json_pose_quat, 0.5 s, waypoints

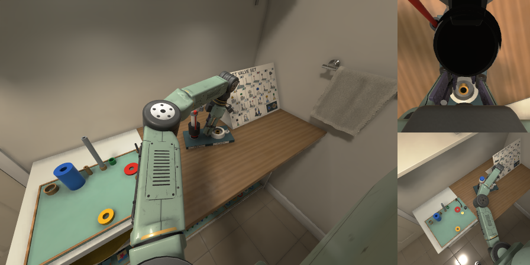R 715 -393 866, 11 29 -95, 94 -33 1, 24. Base. Camera 228 -44 1343, 65 -40 -64, -52 -85 0
{"arm": {"position": [0.715, -0.393, 0.866], "rotation": [0.089, -0.805, -0.571, -0.132], "gripper": 0.024}, "base": [0.000, 0.000, 0.000]}

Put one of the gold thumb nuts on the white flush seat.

{"arm": {"position": [0.715, -0.393, 0.856], "gripper": 0.021}}
